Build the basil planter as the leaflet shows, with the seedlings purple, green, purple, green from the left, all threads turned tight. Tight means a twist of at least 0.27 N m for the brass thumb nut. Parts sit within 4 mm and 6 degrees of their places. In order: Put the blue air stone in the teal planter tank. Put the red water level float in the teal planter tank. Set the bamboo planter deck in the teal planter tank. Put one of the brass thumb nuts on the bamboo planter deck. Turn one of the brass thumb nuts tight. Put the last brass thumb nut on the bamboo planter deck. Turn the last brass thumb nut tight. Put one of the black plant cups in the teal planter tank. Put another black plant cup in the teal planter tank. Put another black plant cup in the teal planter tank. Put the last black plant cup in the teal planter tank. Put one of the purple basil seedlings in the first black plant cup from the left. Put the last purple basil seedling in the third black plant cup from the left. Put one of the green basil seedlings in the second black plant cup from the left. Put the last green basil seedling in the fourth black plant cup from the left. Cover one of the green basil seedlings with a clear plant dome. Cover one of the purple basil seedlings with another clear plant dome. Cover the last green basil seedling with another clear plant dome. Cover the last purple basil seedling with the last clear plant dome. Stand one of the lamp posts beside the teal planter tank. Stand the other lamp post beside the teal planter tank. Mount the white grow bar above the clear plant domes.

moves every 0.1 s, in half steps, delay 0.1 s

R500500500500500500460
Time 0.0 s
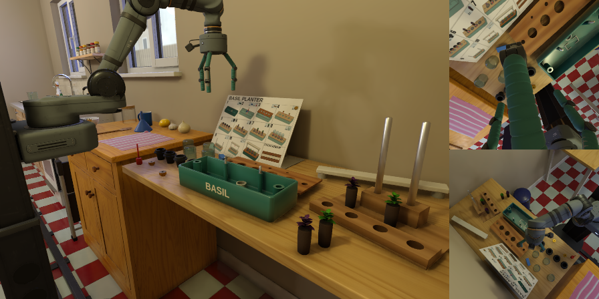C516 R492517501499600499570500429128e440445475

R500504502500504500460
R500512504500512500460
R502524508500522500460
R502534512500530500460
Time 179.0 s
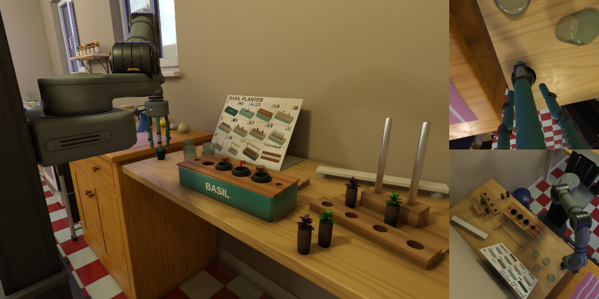C516 R428578529499600500596500473066e435461488

R500510500
hold
hold
R500498500500500500478
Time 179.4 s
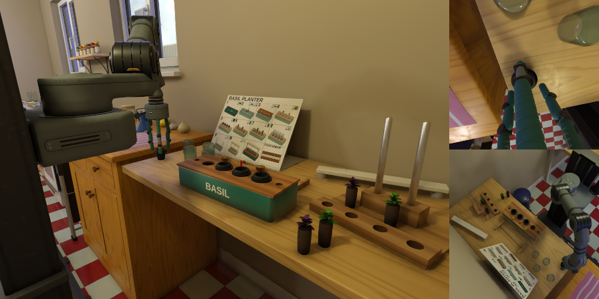C516 R428580529499600500596501474066e434463489

hold
hold
hold
hold
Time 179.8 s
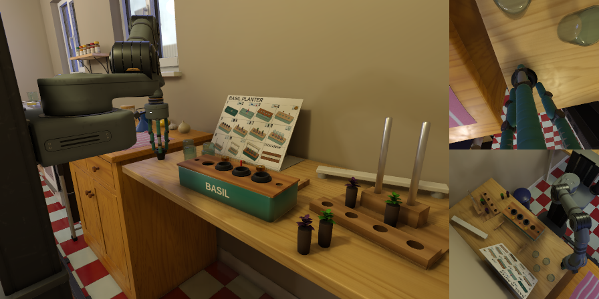C516 R428580529499600500596501474046e434463489

hold
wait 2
R500480498
R504456494
R520442478
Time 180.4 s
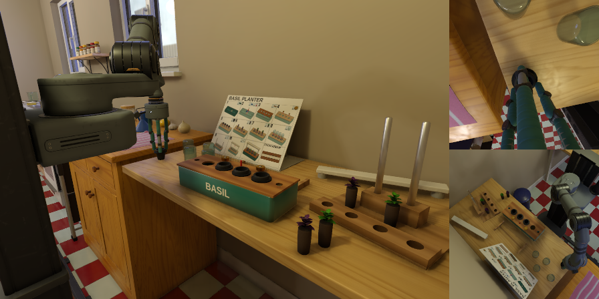C516 R428578529499600500596501473046e434462488

R535440456500498500500
R553454435
R563470421498498500500
R567480415
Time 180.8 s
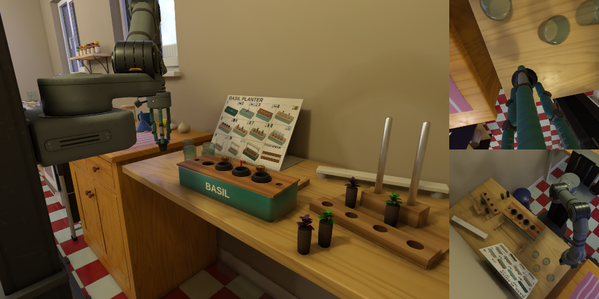C516 R435566521500600501597501474046e440450479

R567482415498498500500
R567480417
R567480417498498500500e549470435
R567480417
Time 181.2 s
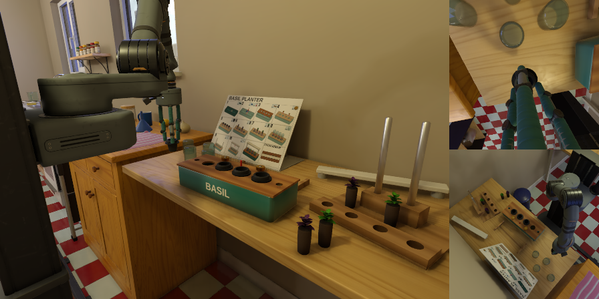C516 R449562502499600501597501476046e451441465

R567480415498498500500
R565480417
R567482415
R567480417498498500500
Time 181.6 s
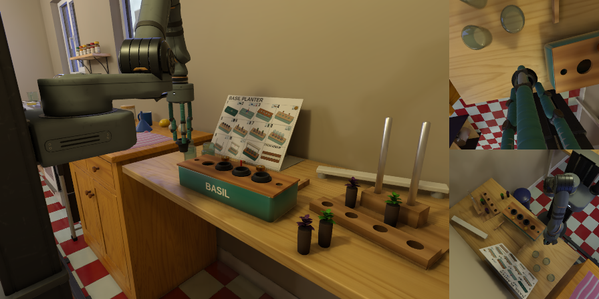C516 R463557484499600501597501477046e461435450

R567480417
R567480417
R563484421498498498500
R553492433
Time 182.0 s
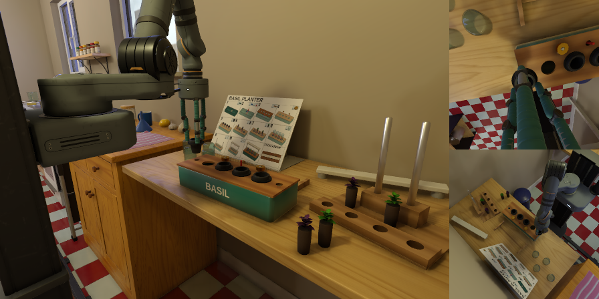C516 R479552464499600501598501478046e471429431

R541504449
R524516472498500500500
R510522488
R502514498
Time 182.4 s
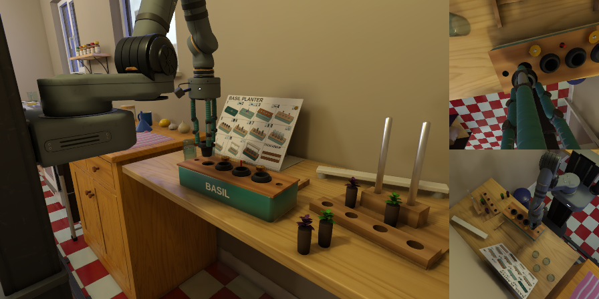C516 R486554454499600500598501479046e475429428

R500504500
R500500500
hold
R500504500
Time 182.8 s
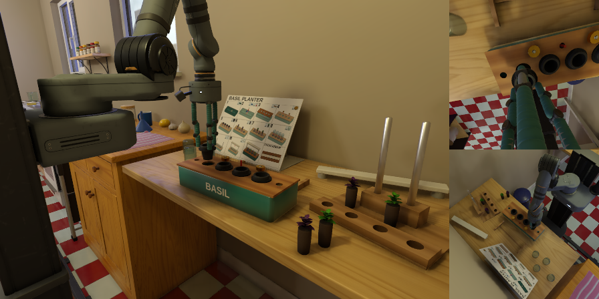C516 R486555454499600500598501479046e475430428

R500518502
R502534500
R502544500
R502546500
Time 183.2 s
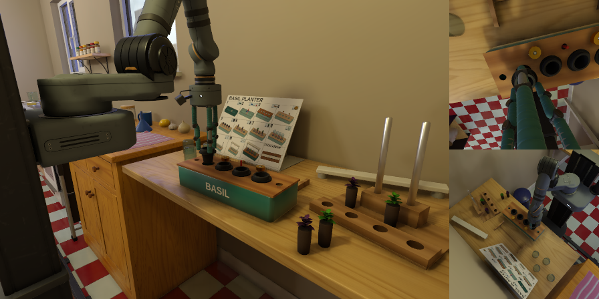C516 R487560454499600500598501479046e477433433

R500538500
R500526500
R500512500
hold
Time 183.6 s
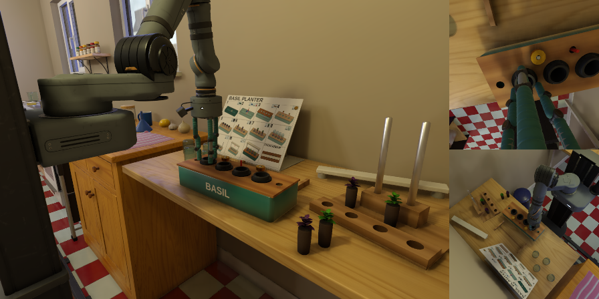C516 R487568454499600500598501479046e480437438

hold
R500500500500500500513
hold
hold
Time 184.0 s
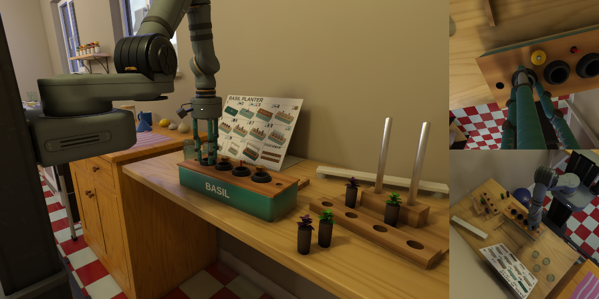C516 R487568454499600500598501479048e480437438

hold
hold
hold
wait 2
R502480500
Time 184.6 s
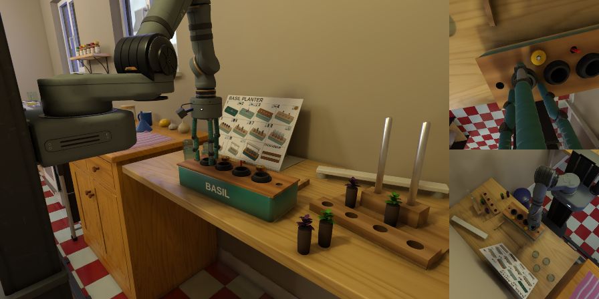C516 R487568454499600500598501479059e480437438

R504462496500500500497
R514458478500496500500e493474442
R525466456500492500500e503480430
R543480431500490500500e517488426
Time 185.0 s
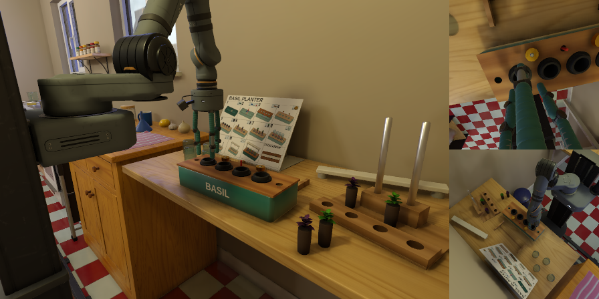C516 R490560449499600500598501482056e478432427

R553494417500486500500e527498428
R557502413500484500500e531500430
R557502411500486498500
R557502409498486498500
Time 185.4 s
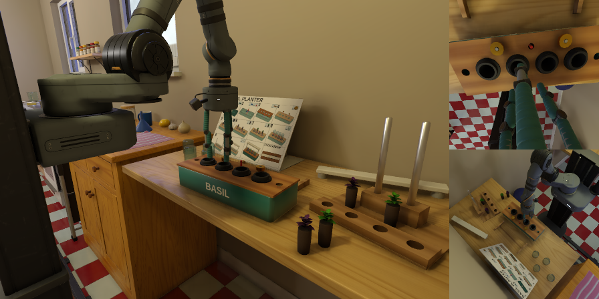C516 R500559433499600500600501491056e483432415

R557500409498484498500
R559500411498484500500
R559500411498486500500
R557502411498486498500
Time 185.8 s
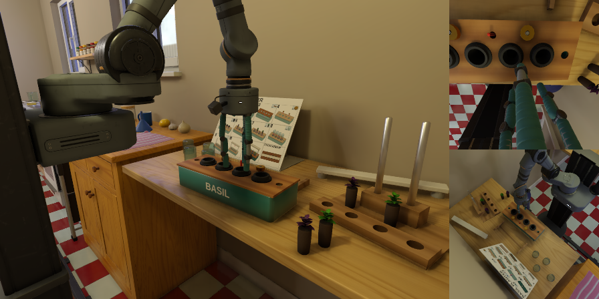C516 R512559414499600500600501503056e489432401

R557500411500484498500
R557500411500484498500
R559500409498484498500
R557500411498486498500
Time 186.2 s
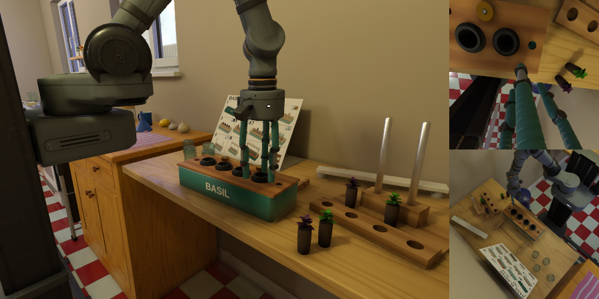C516 R525559392499600501599501516056e496435383

R557500411498486498500
R557500413498484498500
R555502415498486498500
R545510427498488498500
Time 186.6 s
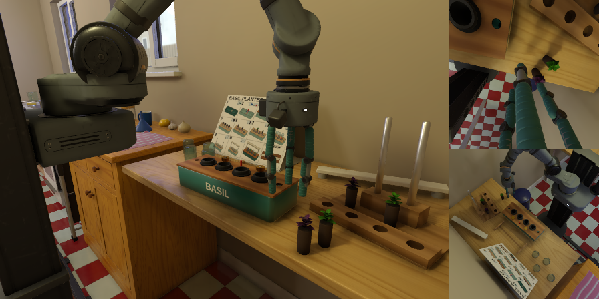C516 R537560373499600500597501526056e501439371

R535518446498490498500
R522522470
R510522488
R502514498
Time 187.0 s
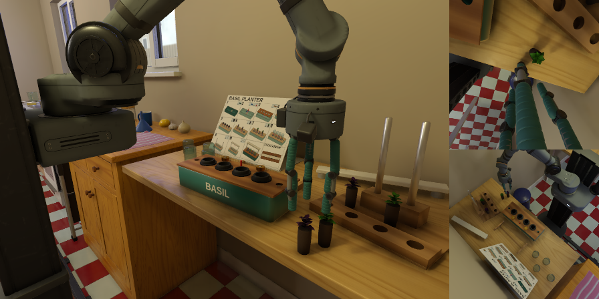C516 R542563365499600500595501530056e505443367

hold
hold
hold
R498498500500498500504
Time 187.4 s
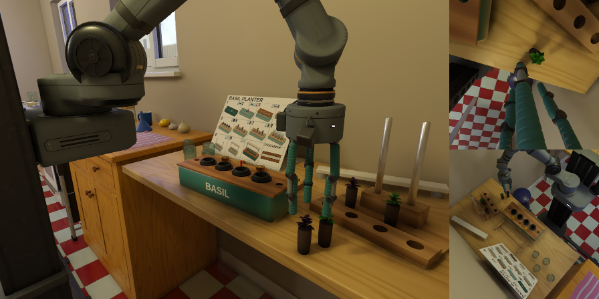C516 R542565365500600500595500530056e506444367

R498496498500496500500
R496498498500494500500
R496502498
R498504500500498500500
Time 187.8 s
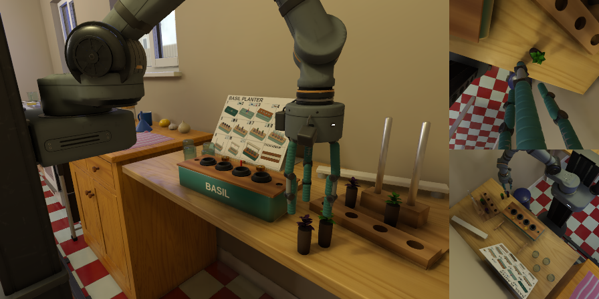C516 R542564365500600500594500533060e505444366

hold
R500500500
hold
R500502500
R500516500
R500534500
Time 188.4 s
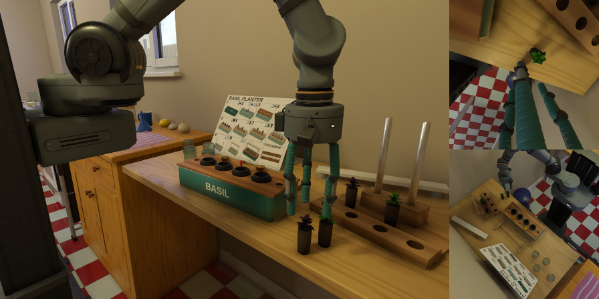C516 R542565365500600500594500534060e506445366

R500546498
R500548498
R500538498
R500526500
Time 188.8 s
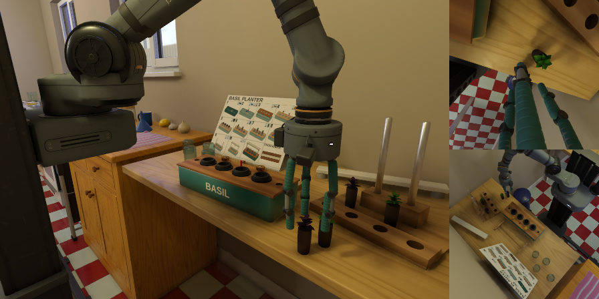C516 R541573364500600500594500534060e510449366

R500512500
hold
hold
R500500500500500500474
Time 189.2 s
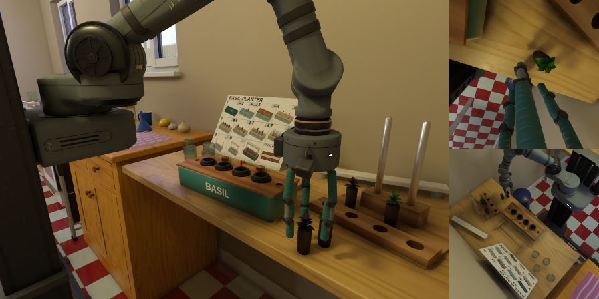C516 R541577364500600500594500534060e512452366

hold
hold
hold
hold
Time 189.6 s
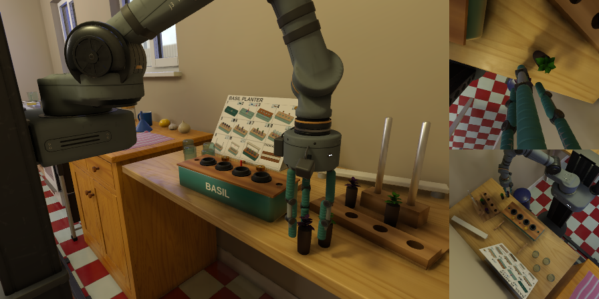C516 R541577364500600500594500534044e512452366

hold
hold
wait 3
R500478500
R498452502
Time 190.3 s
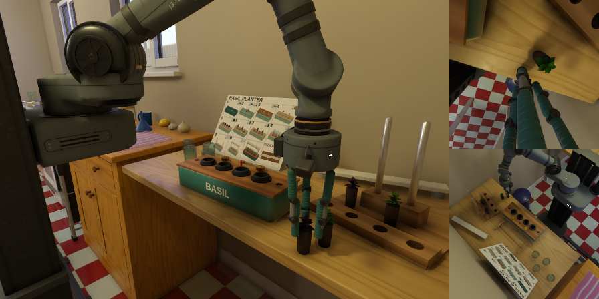C516 R541577364500600500594500534035e511451366

R492424512500502500500
R482408526502504500500
R471412546502508502500
R457432567500512502500e442452535
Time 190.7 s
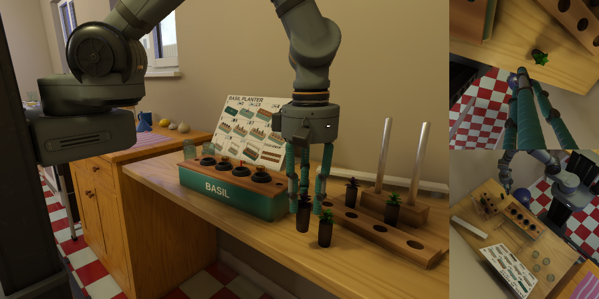C516 R540562367501600500595499532035e503441368

R447458585500514502500
R441476591500516502500
R439488595500516502500
R441492595502516502500
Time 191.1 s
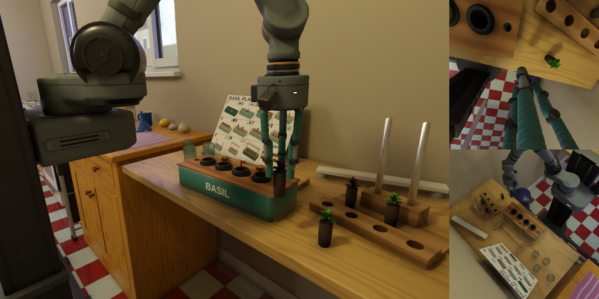C516 R529551383501600500597499522035e492432377

R439492595502518502500
R439492595502518502500
R439492595502516502500
R439492595502516502500
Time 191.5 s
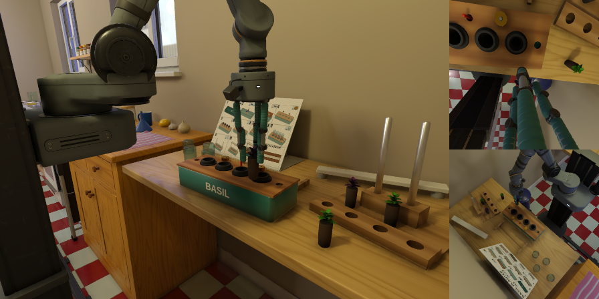C516 R517549404501600500600499510035e485428389

R439492595500516502500
R439492595500516502500
R439492593502518502500
R439492595502518502500
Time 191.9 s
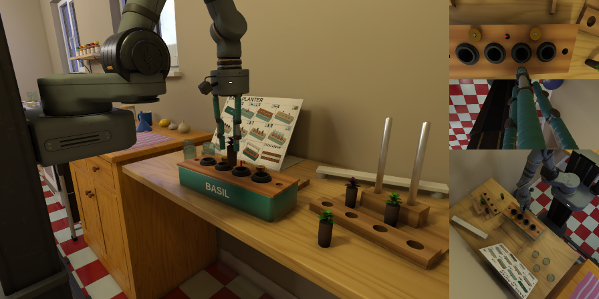C516 R504548424501600499600499498035e479426401

R439492593502516502500
R441492591502516502500
R451500577502514502500e485508546
R461510560502512502500e493512542
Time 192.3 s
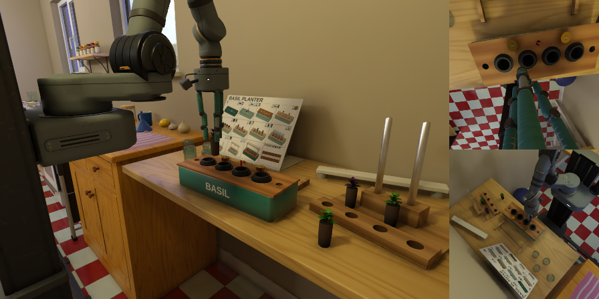C516 R491546444501600500599499485035e473425413

R478518534
R492522514
R498516502
hold
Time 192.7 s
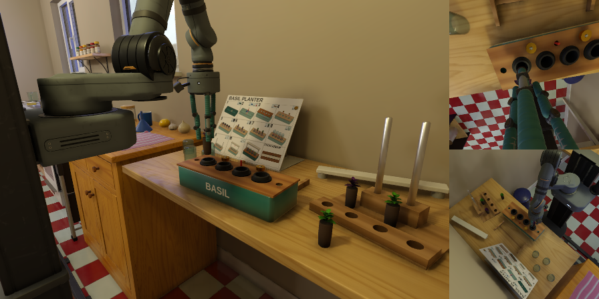C516 R486549453500600500598500480035e472427421

hold
hold
R502522500498502500500
R502542502
